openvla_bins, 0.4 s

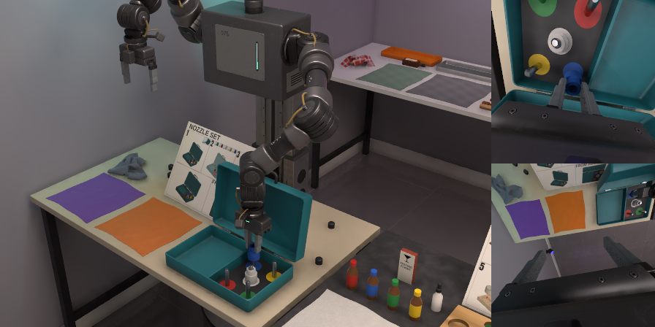R -327 -249 1917, 2 88 47, 78 28 -55, 110. L 24 260 1935, 2 88 47, -75 -30 59, 27. Base. Camera 1230, -2 -88 -47

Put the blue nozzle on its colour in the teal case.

128 128 128 128 128 128 255 128 135 132 128 128 128 48 128 128 128
